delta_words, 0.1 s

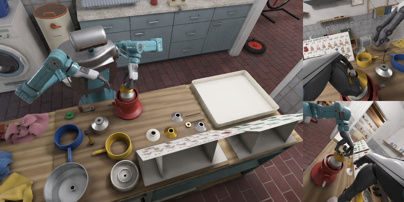R -251 672 610, 17 99 -1, 98 -17 -5, 96, tips 15 -12 123, 21 106 124, 4 106 125. L -118 735 673, -45 86 -22, -45 -1 89, 19, tips 17 -23 107, 17 -68 108, 6 -45 62. Base. Camera 1767, 3 79 61, 100 -4 0

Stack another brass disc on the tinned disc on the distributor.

R right 0t500500500i500500500 L down 6 tipright 1 close 15t500496498i501507497m500500500
